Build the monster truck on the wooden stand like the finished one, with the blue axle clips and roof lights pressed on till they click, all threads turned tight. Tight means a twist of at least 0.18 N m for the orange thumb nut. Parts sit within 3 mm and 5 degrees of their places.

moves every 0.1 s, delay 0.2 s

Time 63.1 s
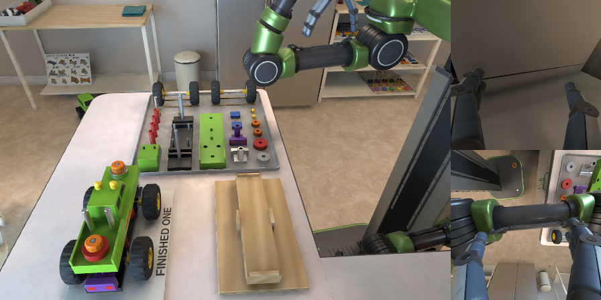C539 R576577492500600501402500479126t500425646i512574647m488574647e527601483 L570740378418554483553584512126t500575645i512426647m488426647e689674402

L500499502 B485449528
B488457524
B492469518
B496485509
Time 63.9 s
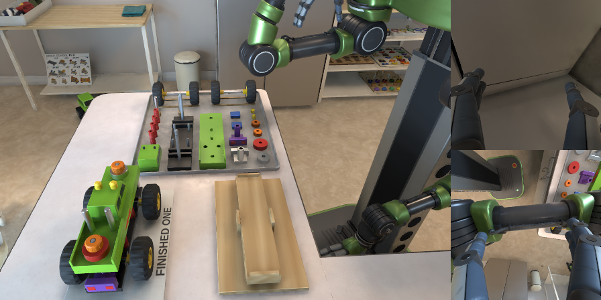C539 R572577513500600500405500468126t500425646i512574647m488574647e526601498 L580739398420554473551584517126t500575645i512426647m488426647e695674437

B500472562
B501470567
B501471568
B501473563
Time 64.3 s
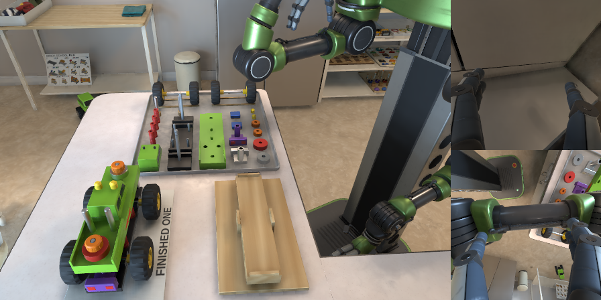C539 R565578510500600500412500453126t500425646i512574647m488574647e521601489 L591739398426554461548584525126t500575645i512426647m488426647e698674451

B501477553
B501483539
B500491523
hold
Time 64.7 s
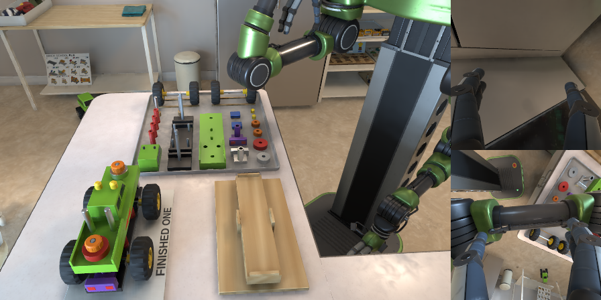C539 R556578504500600500421500439126t500425646i512574647m488574647e517601475 L602739398434554448543584533126t500575645i512426647m488426647e698674471

hold
hold
hold
R500500502
